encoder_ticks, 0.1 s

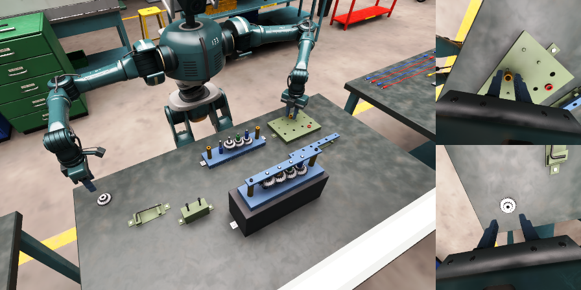R joints 115 92 -115 91 -91 91 -91, 360 -566 119, -1 -1 -100, 100 0 -1, 46. L joints 89 76 -105 121 -99 77 -19, 357 329 40, -1 1 -100, 91 41 -1, 25. Torso joints 414. Base. Camera 1007 -358 779, -64 28 -72, 46 89 -6
3358,3091,742,3078,1011,3079,1011,46,3060,2908,849,3427,923,2925,1828,25,414,0,0,2048

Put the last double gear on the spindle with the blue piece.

3358,3091,742,3078,1011,3079,1011,46,3060,2908,850,3428,924,2925,1827,0,414,0,0,2048
